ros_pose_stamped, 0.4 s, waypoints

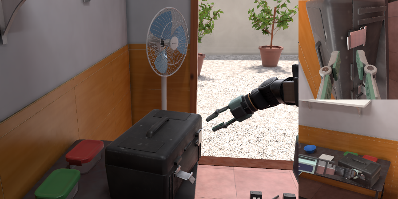R 587 384 183, 18 80 -57, -13 -56 -82, 29. Base. Camera -563 399 625, 94 17 -30, 17 -98 -3
pose: {position: {x: 0.5873, y: 0.3839, z: 0.1831}, orientation: {x: -0.881, y: 0.099, z: -0.049, w: 0.460}}
gripper: {position: 0.0285}
base: {forward: 0.0000, left: 0.0000, turn_left: 0.000}

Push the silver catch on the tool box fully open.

pose: {position: {x: 0.6012, y: 0.4087, z: 0.1511}, orientation: {x: -0.886, y: 0.097, z: -0.049, w: 0.451}}
base: {forward: 0.0006, left: 0.0000, turn_left: 0.000}
